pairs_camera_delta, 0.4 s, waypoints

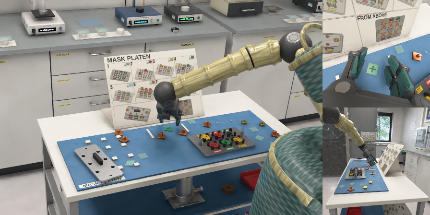R 37 40 1886, 9 40 91, 97 16 -17, 54. Camera 963, 6 -89 -46

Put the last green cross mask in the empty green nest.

position x=-2 y=+22 z=+11 grip=-15
